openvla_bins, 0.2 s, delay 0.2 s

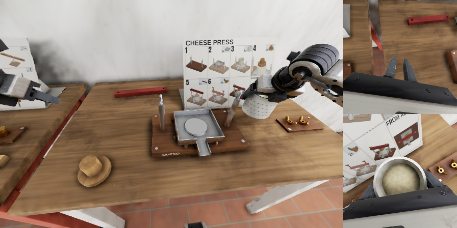R 338 -60 480, 14 25 96, 97 16 -18, 98. L -378 -45 396, 13 22 97, 97 15 -17, 20. Base. Head -6 43. Camera 391, 0 -74 -68

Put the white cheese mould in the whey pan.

95 112 123 128 112 114 205 128 128 128 128 128 128 46 128 128 128 128 128
